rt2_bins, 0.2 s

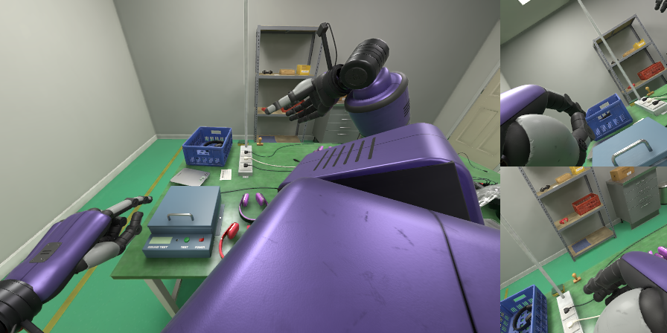R 427 -747 520, 82 13 -56, 4 -98 -18, 168, tips 26 -18 216, 37 182 218, 7 183 219, -22 184 213, -49 181 180. L 592 -126 231, 26 -55 -79, -50 62 -60, 0, tips 58 -136 165, 51 -192 212, 9 -70 112, -17 -66 103, -38 -65 96. Camera 111 -73 708, 48 -68 -55, -81 -58 1

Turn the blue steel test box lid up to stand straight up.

0 128 128 128 128 128 128 0 128 128 128 128 128 128 128 128 128 128 128 128 128 128 128 133 118 105 137 114 110 255 128 128 128 128 128 128 128 128 128 128 128 128 128 128 128
